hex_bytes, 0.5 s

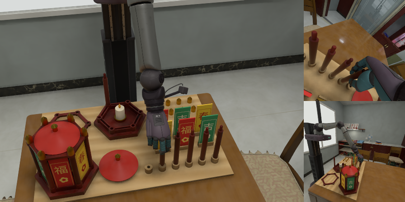R 37 836 725, 0 100 0, 19 0 -98, 11, tips 16 32 124, 24 58 126, 6 59 125, -10 40 63, -21 39 57. Base. Camera 1756, 0 65 76, 100 0 0

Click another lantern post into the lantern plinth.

4C0406606800800800FFF8008008007FC7E17EF8017E17F68027FE7C28018017D2800800800
